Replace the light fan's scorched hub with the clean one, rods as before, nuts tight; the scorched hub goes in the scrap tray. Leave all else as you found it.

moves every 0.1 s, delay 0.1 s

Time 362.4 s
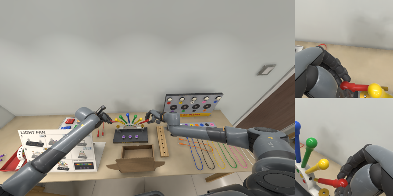C542 R502652361450587498467483593012t517532623i525561624m506560624r486543556e604587290 L431651357550587501552471420012t517469623i525440624m506440624r486457556e393603249

Lt503475490i499512496m500513494
Li499513495
Lt503475490
hold
hold
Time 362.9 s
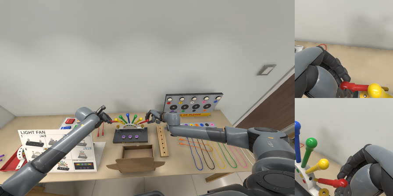C542 R502652361450587498467483593012t517532623i525561624m506560624r486543556e604587290 L431651357550587501552471420012t517468622i525440624m506440624r486457556e393603249

hold
hold
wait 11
Rt503525491
hold
hold
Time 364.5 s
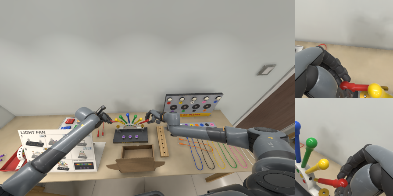C542 R502652361450587498467483593012t516532623i525561624m506560624r486543556e604587290 L431651357550587501552471420012t517468622i525440624m506439624r486457556e393603249

hold
Rt503524491
hold
Rm500488494
Rt503525490m500487494
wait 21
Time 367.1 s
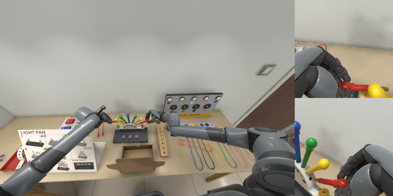C542 R502652361450587498467483593012t517532623i525561624m506560624r486543556e604587290 L431651357550587501552471420012t517468622i525440624m506439624r486457556e393603249

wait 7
Lt502475490i499512496
hold
hold
hold
L500499500502502503500t502479492i499510497m500511495
L500499500503505505500t501482493i500508497m500510495
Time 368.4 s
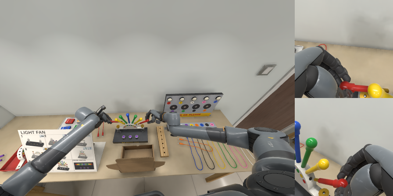C542 R502652361450587498467483593012t517532623i525561624m506560624r486543556e604587290 L431651357550587501552472419012t516468622i525440624m506439624r486457556e393603249

L500499501504507507500t501484495m500509496
L500498501506509509500t501485495i500507498
L501498500507510510500t502486495i500506498
L502499499507510510500t502486496i500505499
L503499499506509510500t502487496m500508496
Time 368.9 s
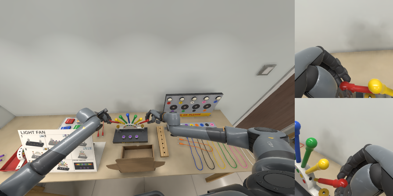C542 R502652361450587498467483593012t517532623i525561624m506560624r486543556e604587290 L431651358536593504542488410013t515469622i525440624m506439624r486457556e392602248

L502500499505508509500
L502500499504507506500m500508497
L502500499504505504500
L501500499502503503500t501488496m500507497
hold
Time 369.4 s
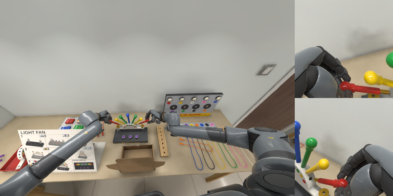C542 R502652361450587498467483593012t517532623i525561624m506560624r486543556e604587290 L432651357524597508531501405014t516469622i525439625m506439624r486457556e391601247

L500500500500500500500t501488497
hold
Rt504526490i499485494
hold
hold
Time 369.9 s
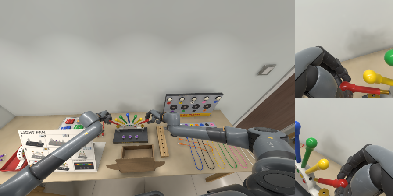C542 R502652361450587498467483593012t517532623i525561624m506560624r486543556e604587290 L432651357523597508531501405014t516469623i525440624m506439624r486457556e391601247

hold
hold
hold
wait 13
Lt502487496i500505498m500506498
hold
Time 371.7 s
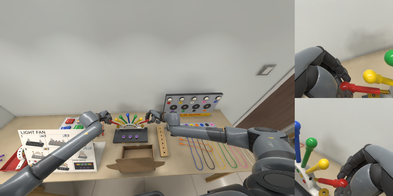C542 R502652361450587498467483593012t517532623i525561624m506560624r486543556e604587290 L432651357523597508531501405014t516470623i525440624m506439624r486457556e391601247

hold
hold
hold
hold
hold
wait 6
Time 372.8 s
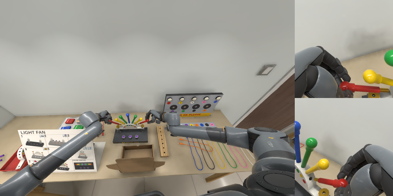C542 R502652361450587498467483593012t517532623i525561624m506560624r486543556e604587290 L432651357523597508531501405014t516469623i525439624m506439624r486457556e391601247

hold
hold
hold
hold
hold
hold
hold
hold
hold
hold
hold
hold
Rt503525490
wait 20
Lm500508497
hold
hold
hold
